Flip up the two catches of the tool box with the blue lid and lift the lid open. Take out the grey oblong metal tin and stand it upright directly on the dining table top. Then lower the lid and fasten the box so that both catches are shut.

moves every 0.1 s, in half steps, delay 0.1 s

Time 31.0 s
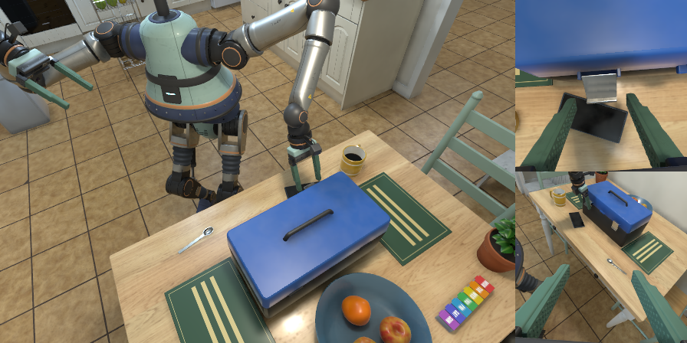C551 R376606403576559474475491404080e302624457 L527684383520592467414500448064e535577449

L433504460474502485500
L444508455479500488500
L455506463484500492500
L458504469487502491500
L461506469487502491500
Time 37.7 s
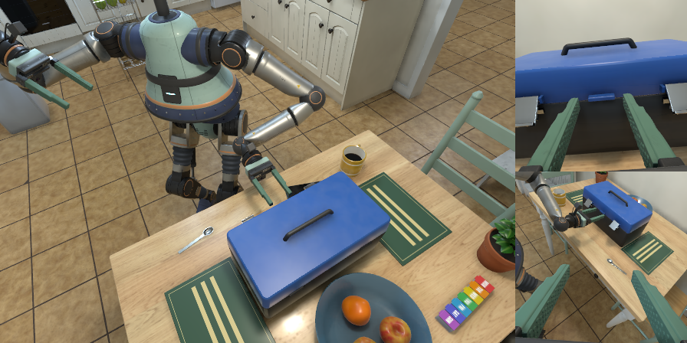C551 R376606403576559474475491404080e302624457 L505679366551510415414500449056e535650448

L511502481
L522504464
L516502472
L506500492
hold
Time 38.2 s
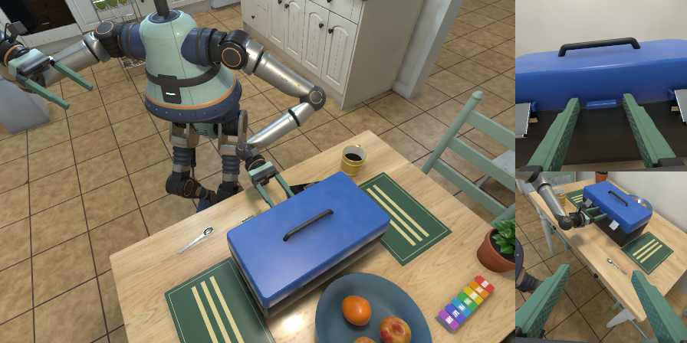C551 R376606403576559474475491404080e302624457 L508680361551510415414500448056e535649447

hold
L500500500500500500479
hold
hold
hold
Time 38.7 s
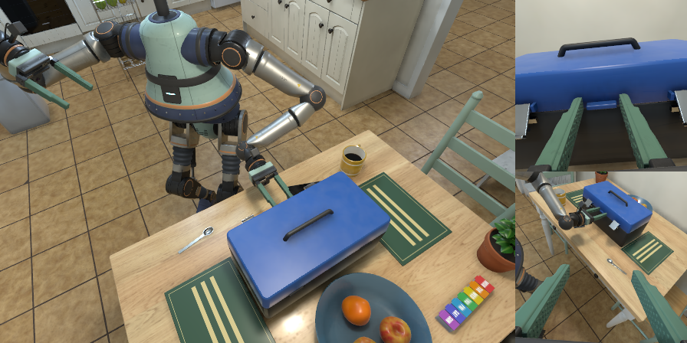C551 R376606403576559474475491404080e302624457 L508680361551510415414500449042e535649447

hold
hold
L500498500502500501493
L500488500
L501474498503500502500
L502456497506500502500
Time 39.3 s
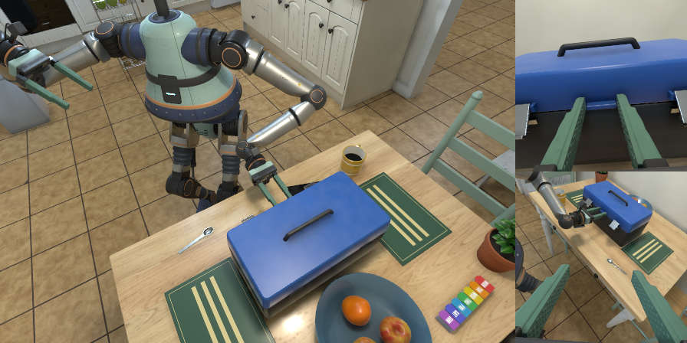C551 R376606403576559474475491404080e302624457 L508679361551512415414500449040e536648447

L504446493509500504500
L509436487511498505500
L513424480511498505500
L520418470513498506500
L526414462516498508500
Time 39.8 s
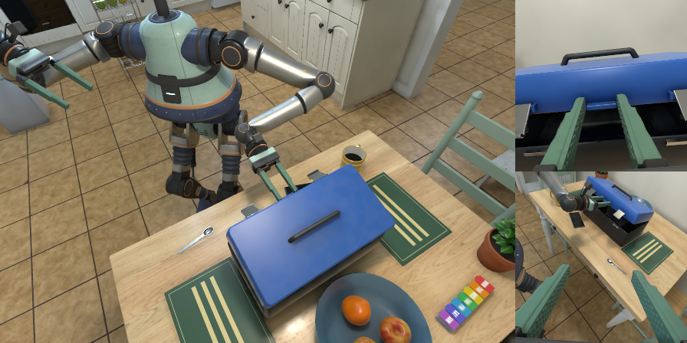C551 R376606403576559474475491404080e302624457 L510662358550525417414500449040e540635444

L531416454518498510500
L536420447516498508500
L539428439516498508500
L545434434516498508500
L548444429516498508500
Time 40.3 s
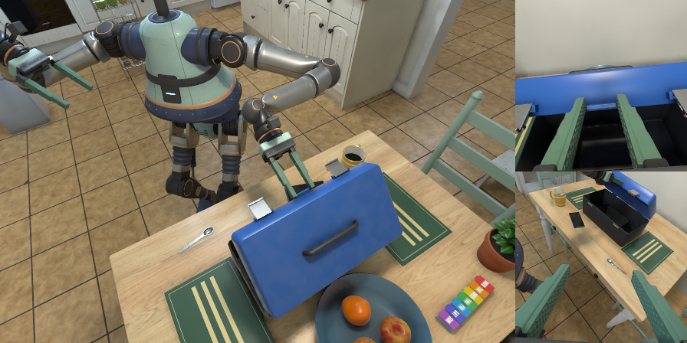C551 R376606403576559474475491404080e302624457 L518640344546543422414500449040e542623441

L551452424516496508500
L554464420518496510500
L556474417516496508500
L556486420517496507500
L555494421516498506500
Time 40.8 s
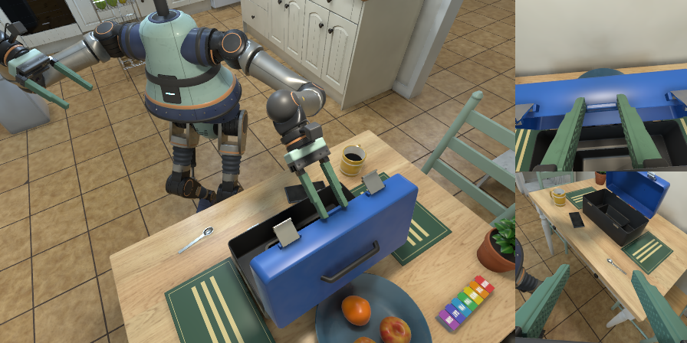C551 R376606403576559474475491404080e302624457 L531628322540560431414499449040e529631422

L550502433514498505500
L545508444512496503500
L536510457511496502500
L531510468509498501500
L523508480
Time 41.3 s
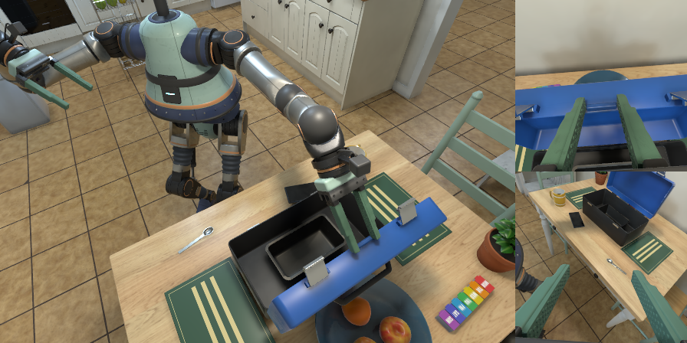C551 R376606403576559474475491404080e302624457 L540629305535571438414499449040e514621406

L518508488504498498500
hold
hold
L508502503
hold
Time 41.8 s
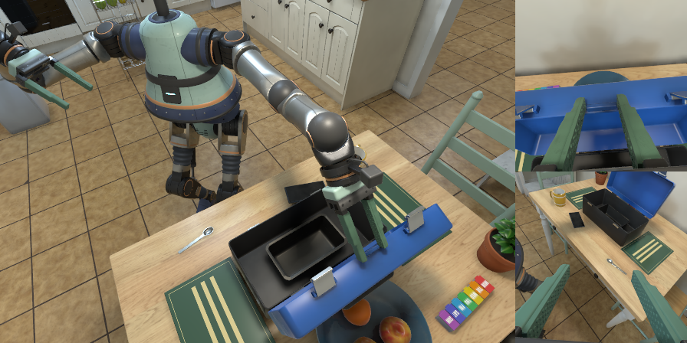C551 R376606403576559474475491404080e302624457 L542630302534572440414499450040e509615403

hold
L505504503502498497516
hold
hold
hold
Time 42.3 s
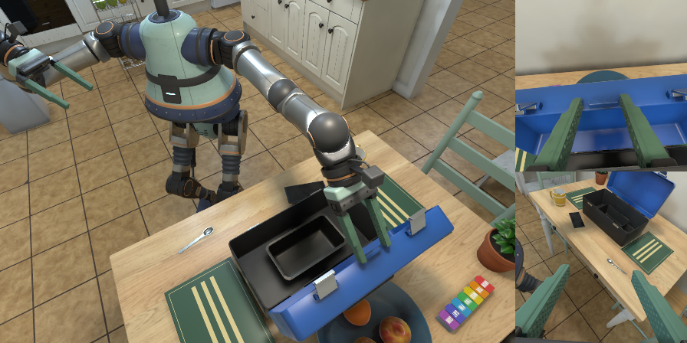C551 R376606403576559474475491404080e302624457 L543630302535572440414499449053e508614403

L498500503
L484490523
L470484545
L456504547503500499500
L443534541507500500500
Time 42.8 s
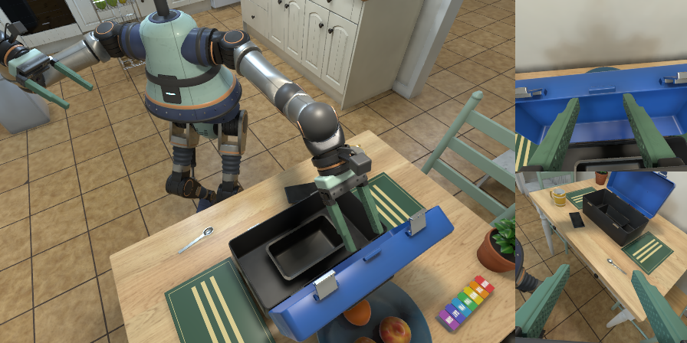C551 R376606403576559474475491404080e302624457 L540628307536572440414500449056e513619406

L436556534512498501500
L433568532513498499500
L431572531514500497500
L429574530516500498500
L429572530514498500500
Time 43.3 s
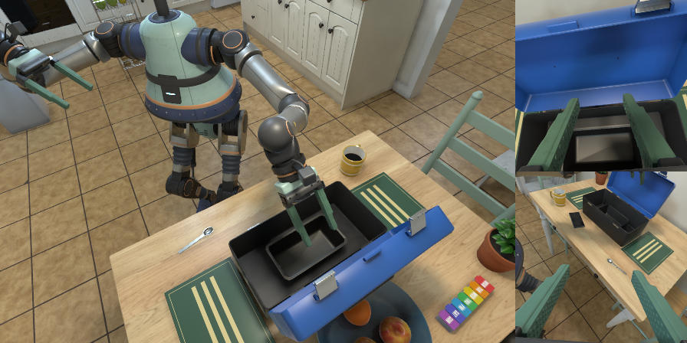C551 R376606403576559474475491404080e302624457 L521644318538577449415507449056e516631410

L429572530513498499500
L431572531513500499500
L431572531513500499500
L434570530513498499500
L435570529513498499500
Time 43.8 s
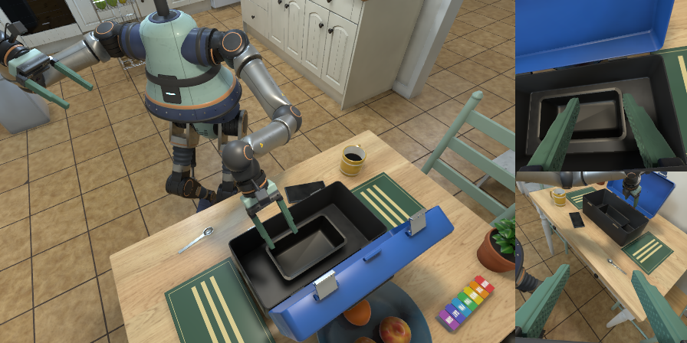C551 R376606403576559474475491404080e302624457 L502664327539582458415515449056e511641410

L448570520512500501500
L467570509510500499500
L497570493
L518566481
L517540485
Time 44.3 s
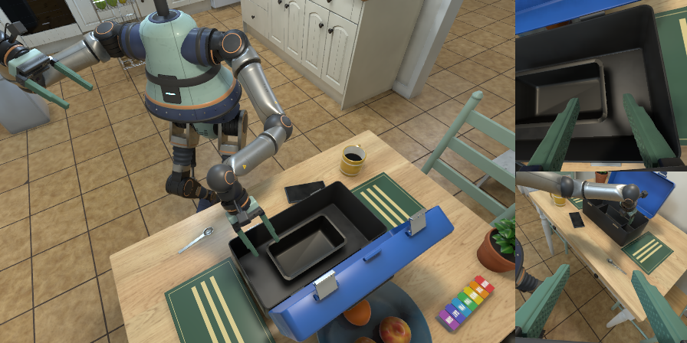C551 R376606403576559474475491404080e302624457 L494684329540585466416520450056e505648410

L506512494
hold
hold
L500500500
hold
L505514496
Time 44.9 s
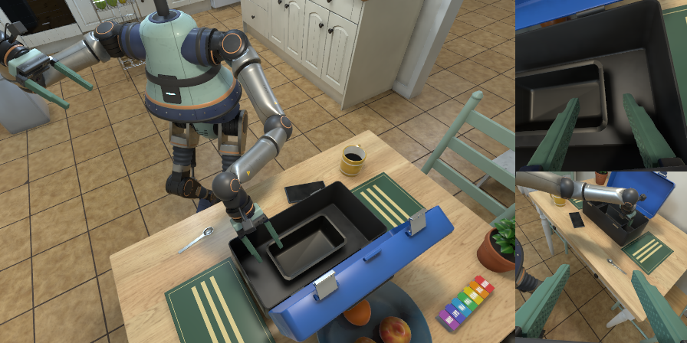C551 R376606403576559474475491404080e302624457 L495687328540585465416519450056e504649410

L514538490
L520554485
L525556481
L524548482
L517536485
